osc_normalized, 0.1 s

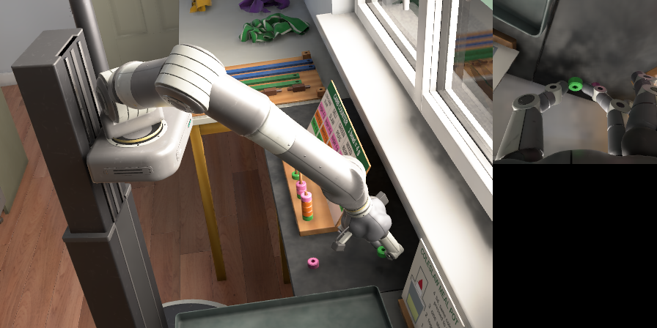R 634 -126 66, 32 26 -91, -63 78 0, 24, tips 0 -24 176, 30 106 170, 0 23 178, -30 108 170. Camera 531 -1227 1083, -14 81 -56, 99 10 -11

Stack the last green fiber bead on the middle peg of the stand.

[-0.097, 0.069, 0.081, -0.001, 0.004, 0.099, 0.89, 0.000, 0.000, 0.000, 0.000, 0.000, 0.000, 0.000, -0.010, -0.005, 0.000, 0.000, 0.000]
